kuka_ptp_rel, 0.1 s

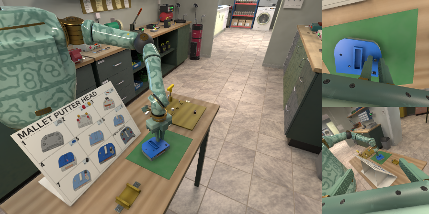R joints 4 59 27 120 -77 92 -64, 347 -283 432, 23 94 -26, 95 -28 -14, 110. L joints 82 51 -117 80 -109 63 -169, 462 375 35, 0 1 -100, 5 100 1, 15. Torso joints 447. Base. Camera 939 -11 622, -64 53 -56, 65 76 -1

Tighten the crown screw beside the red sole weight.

R: PTP_REL {A1 0.04, A2 0.02, A3 -0.06, A4 -0.02, A5 0.00, A6 -0.02, A7 0.01}
L: PTP_REL {A1 -0.72, A2 0.00, A3 0.86, A4 -0.48, A5 0.01, A6 0.16, A7 6.22}
